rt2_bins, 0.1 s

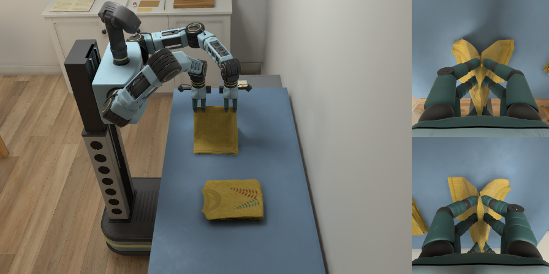R 362 14 173, 0 0 -100, 0 100 0, 2, tips 18 -10 129, 19 8 128, -19 10 129, -19 -9 129. L 500 15 172, 1 0 -100, 1 -100 0, 2, tips 18 11 129, 19 -8 129, -19 -10 130, -19 10 129. Base. Camera 462 -1359 1290, -4 73 -69, 100 3 -3

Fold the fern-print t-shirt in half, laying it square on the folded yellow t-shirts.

0 128 128 135 128 128 128 255 128 128 128 128 128 128 128 128 128 128 128 128 128 129 135 128 128 128 255 128 128 128 128 128 128 128 128 128 128 128 128 128 128 128
